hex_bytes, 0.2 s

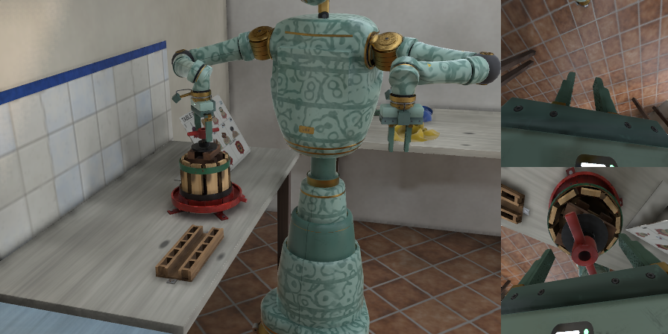R -174 550 1801, 1 100 0, -39 0 92, 110. L 408 495 1452, 0 100 1, 100 0 -8, 32. Base. Camera 821, -1 35 94, 100 2 0

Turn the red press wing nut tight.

78E72C7D980080080000E800800800800800800B60800800800
